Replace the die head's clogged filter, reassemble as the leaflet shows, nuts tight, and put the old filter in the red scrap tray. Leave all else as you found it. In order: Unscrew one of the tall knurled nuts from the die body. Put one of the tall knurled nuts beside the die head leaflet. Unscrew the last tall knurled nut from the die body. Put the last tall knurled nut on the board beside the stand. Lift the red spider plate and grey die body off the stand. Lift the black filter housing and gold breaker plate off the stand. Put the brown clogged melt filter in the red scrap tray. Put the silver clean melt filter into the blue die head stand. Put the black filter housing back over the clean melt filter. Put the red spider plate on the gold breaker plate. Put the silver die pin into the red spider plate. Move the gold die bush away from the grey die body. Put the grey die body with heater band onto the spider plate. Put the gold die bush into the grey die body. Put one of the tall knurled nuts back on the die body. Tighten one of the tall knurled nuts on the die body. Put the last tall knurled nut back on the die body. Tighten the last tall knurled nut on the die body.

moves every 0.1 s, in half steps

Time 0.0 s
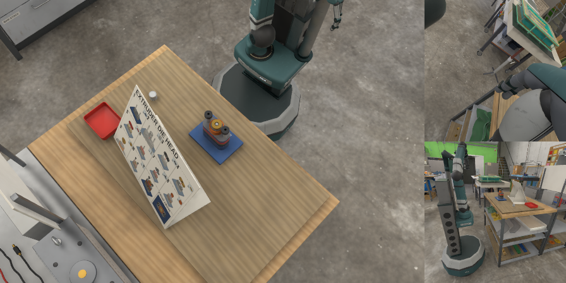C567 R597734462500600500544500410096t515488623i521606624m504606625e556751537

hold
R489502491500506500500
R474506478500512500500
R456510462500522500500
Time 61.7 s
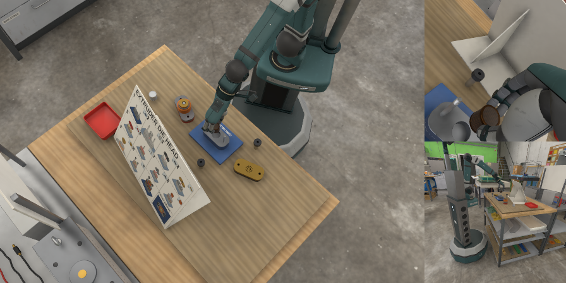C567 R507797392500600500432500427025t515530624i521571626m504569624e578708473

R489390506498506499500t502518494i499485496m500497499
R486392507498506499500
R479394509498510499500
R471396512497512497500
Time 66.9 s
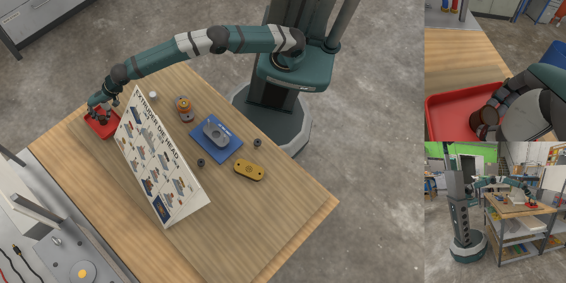C567 R396822412503595469401506511024t516530624i522570626m504568624e508759455

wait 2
Rt502513497i499488497
R500502500t501504499i499496499m500499500
Rt500499500i500501500m500501500
R500496500t500497500i500503500m500504500
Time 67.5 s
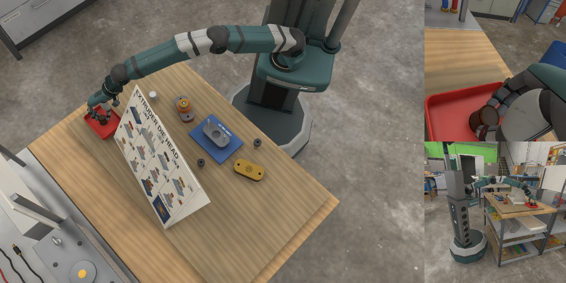C567 R396822412502595469401506511026t516529624i522571626m504568625e508759455

R500478500t500495500i500505500m500506500
R500456500t499486500i500511500m500511501
R507430504503498500500t499488500i500507500m500507501
R515412507503496500500i500503500
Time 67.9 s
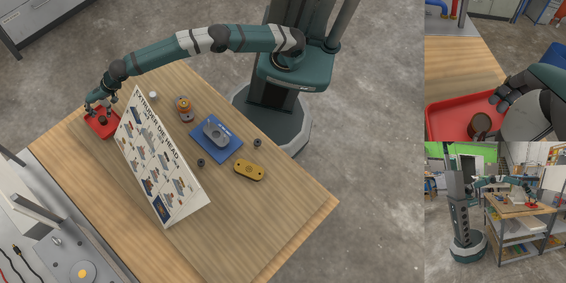C567 R397814412503595470401506510046t515518624i522580626m504578625e509757456

R530402518506494502500m500501500
R547408528509490502500
R567422539513486503500i499499500
R580440548516482503500
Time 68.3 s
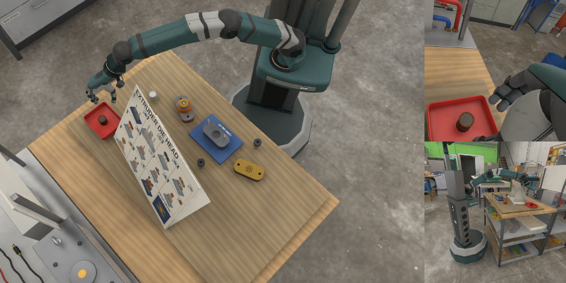C567 R406795418503597475400504504049t515515624i522579626m504579625e519740459

R590464551517480504500
R595486553519478503500
R596510551519478503500
R593532548519478503500
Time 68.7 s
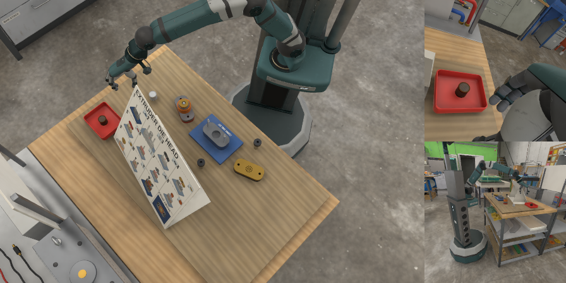C567 R426791430501599488401500489049t515515624i521579626m504579625e537722466

R583556542516482503500
R572574536514484502500
R553590524511488499500
R535596517507492498500
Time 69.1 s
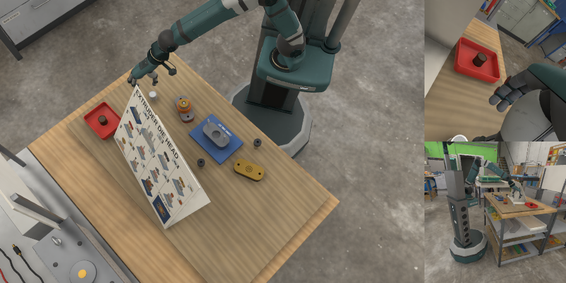C567 R441806437500600498403499477049t515515624i521579626m504579625e546717469

R518582510503496500500
R509556505
R504528501
hold
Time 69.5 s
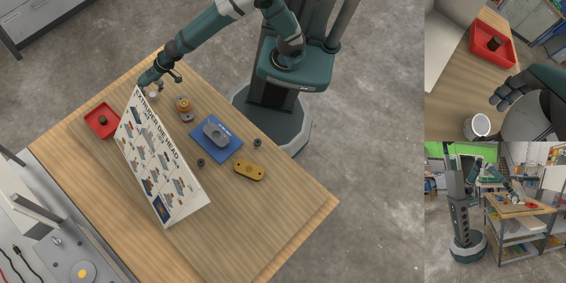C567 R443818439500600500403500475049t515515624i521579626m504579625e543718468

hold
hold
R499510502t500505500i500495500m500495500
R499520502
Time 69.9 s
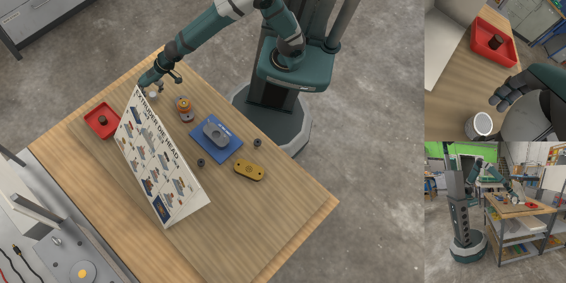C567 R443820439500600500403500475045t515516624i521577626m504577625e542719468

R500524503501500498500t500505500i500494500m500495500
R500520503t500504500i500494500m500495500
R500512503t500504500i500494500m500495500
Rt500504500i500494500m500495500
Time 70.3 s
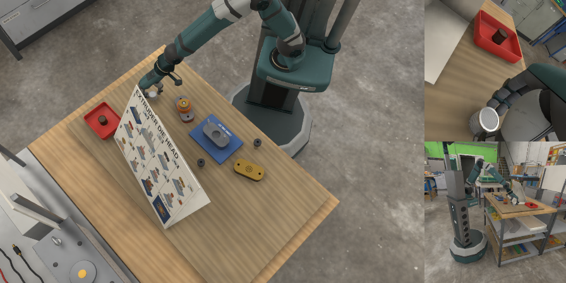C567 R443824439501600500403501475033t515522624i521569626m504570625e540720468

R500500500t500504500i500494500m500495500
Rt500504500i500493500m500495500
Rt500500499i500498500m500495500
Ri500499499m500495500
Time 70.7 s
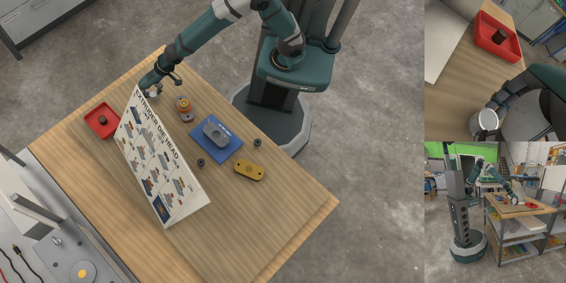C567 R443824439500600500403500475028t515523624i521566626m504564625e540720468

Rm500495500
Rm500495500
Rt500500501i500499500m500499500
Rt500507499i500495499m500499499
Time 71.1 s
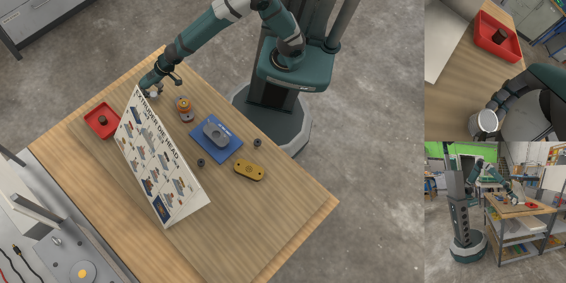C567 R443824439500600500403500475028t515521624i521566625m504561626e540720468

R501496498t501514498i500491498m500497498
R501478498t501519495i500488496m500495497
R505454497t501513497i500491497m500496498
R514426493500498500500t501514497i499490497m500495498
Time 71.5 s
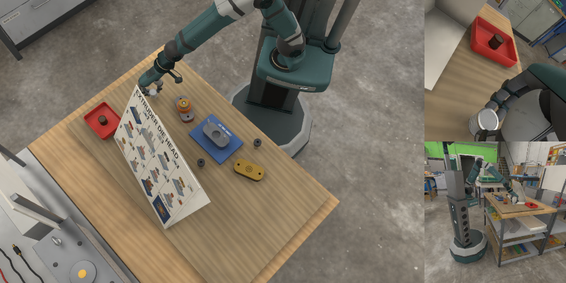C567 R444817439500600500403500475024t515524624i522564625m504561625e543718468

R523406491500496500500
R537398484500494500500t501515497
R548402478500492500500t502517496i499488497
R560410473500490500500t502519495i500487496m501494498
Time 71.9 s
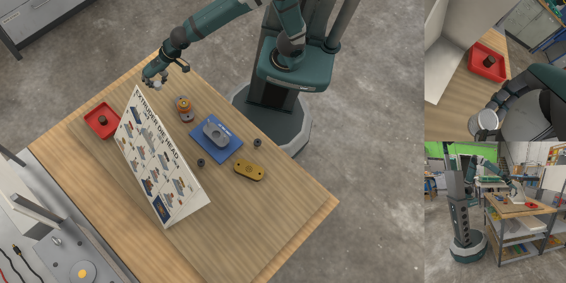C567 R453796435499600500404500471024t515524624i521564625m504561625e556712471

R570420468500490500500t502519495i500486496
R578428464498488499500
R585436460500486497500
R590446454500484497500
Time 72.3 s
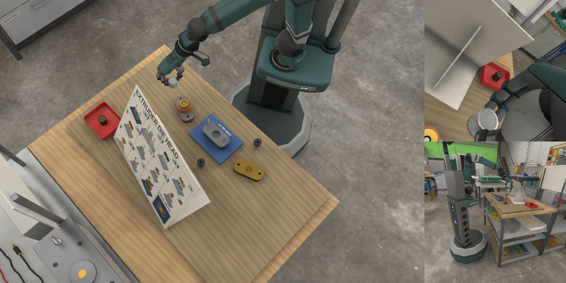C567 R469781428499600500408499462023t515524624i522564625m505561625e572708475

R593456451501482498500
R594466446501478498500
R595478439501476498500
R591494431498474499500
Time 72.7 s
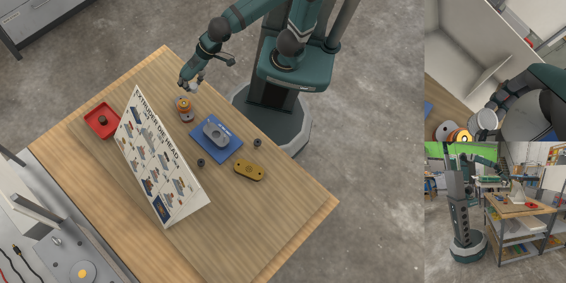C567 R489775418499600501415500447023t515524624i522564625m505561625e585708480

R585512423498474499500
R573536415500474497500
R559556413500476497500
R545574420498478499500
